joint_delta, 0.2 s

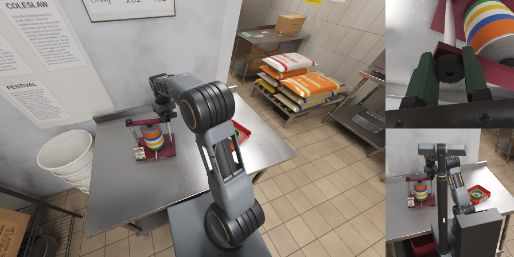R joints -12 29 86 0 66 167, 552 107 247, 0 0 -100, -42 91 0, 29. Torso joints 581. Base. Head -18 48. Camera 15 142 747, 63 -21 -75, -31 -95 0

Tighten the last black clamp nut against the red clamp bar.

R500500500500500499510 B500500500
